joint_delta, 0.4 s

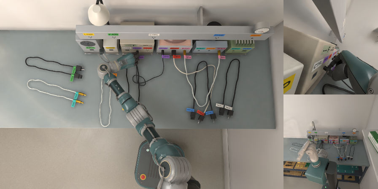R joints 35 30 31 38 -73 -97 117, 327 -710 896, -40 -55 -73, -74 -27 61, 0, tips 17 40 123, 17 53 125, 6 43 70, -10 41 62, -21 40 56. Torso joints 759. Base. Camera 224 -317 2125, 2 -13 -99, -98 -18 0

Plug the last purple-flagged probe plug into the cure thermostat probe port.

R492495504508504497497500t500499500i499500500m500500500r500500499l500500500
